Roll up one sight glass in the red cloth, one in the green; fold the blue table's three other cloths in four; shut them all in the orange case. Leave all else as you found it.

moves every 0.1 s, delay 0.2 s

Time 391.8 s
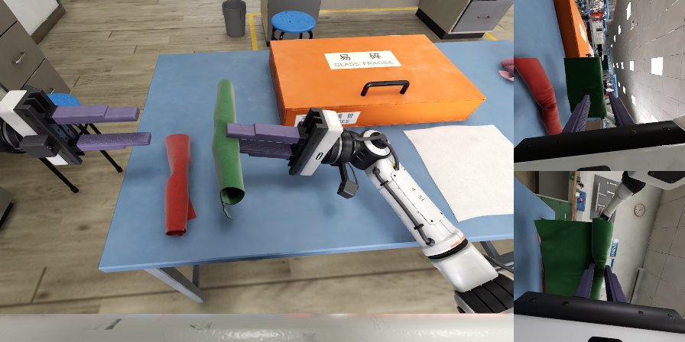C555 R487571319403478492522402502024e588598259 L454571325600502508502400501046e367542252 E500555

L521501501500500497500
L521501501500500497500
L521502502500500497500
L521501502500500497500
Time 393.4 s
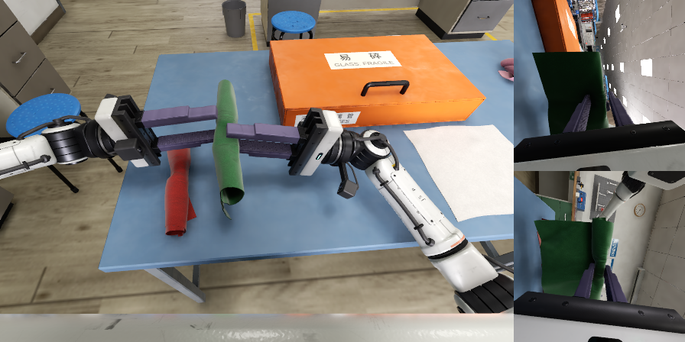C555 R487571319403478492522402502024e588598259 L485571327599491508491400500043e375551266 E500555

L508499500
L504499501
L502500501
hold
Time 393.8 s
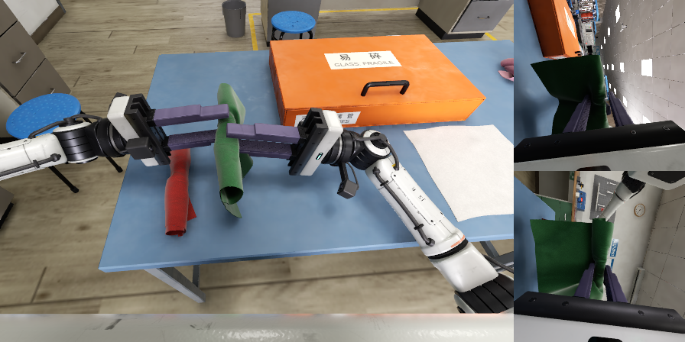C555 R487571319403478492522402502024e588598259 L490571328599491508491400500043e376552268 E500555

L500500500
hold
hold
hold
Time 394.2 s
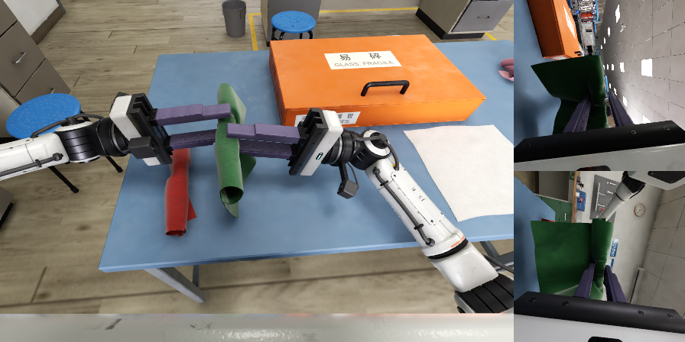C555 R487571319403478492522402502024e588598259 L490571328599491508491400500043e377552269 E500555

R500499500500500500506 L500500500500500500496
hold
R500500500
hold
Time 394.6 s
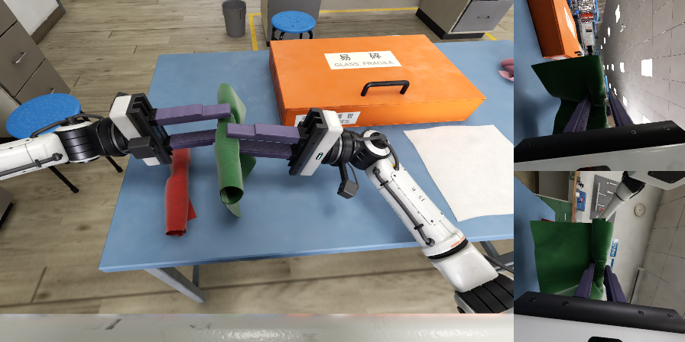C555 R487571319403478492522402502024e588598259 L490571328599491508491400500043e377552269 E500555

L500500500500500500496
hold
L500500500500500500496
hold
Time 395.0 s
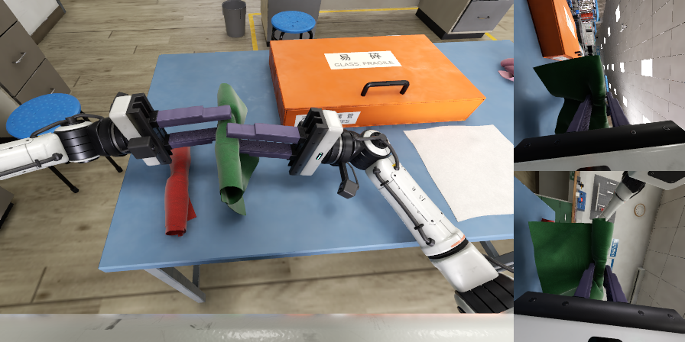C555 R487571319403478492522402502024e588598259 L490571328599491508491400500035e377552269 E500555

L500499500500500500496
hold
L500499499500500500496
hold
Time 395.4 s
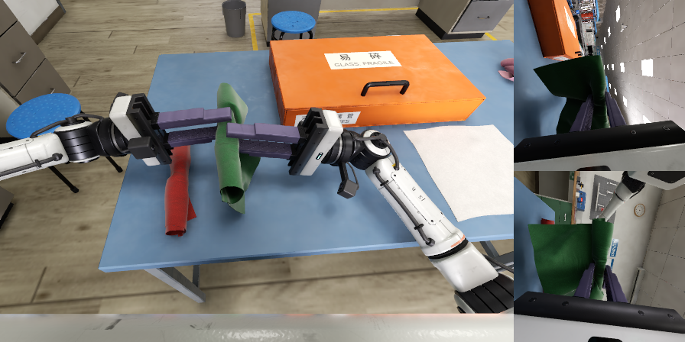C555 R487571319403478492522402502024e588598259 L490571328599491509491400500028e377552269 E500555

hold
hold
L500499500500501499496
hold
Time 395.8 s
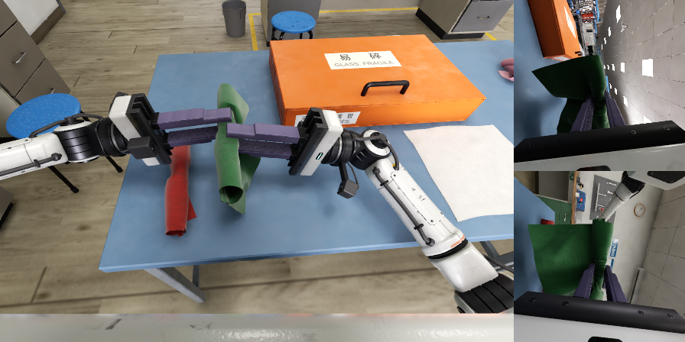C555 R487571319403478492522402502024e588598259 L490571328599492509492400500026e376552268 E500555

hold
hold
R500500500500500500515 L500499500500500500492
hold
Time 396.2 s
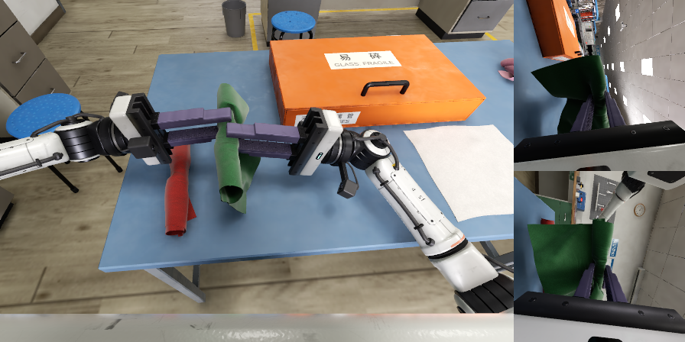C555 R487571319403478492522402502024e588598259 L490571328599491508491400499026e377552269 E500555

hold
L500500499
hold
hold
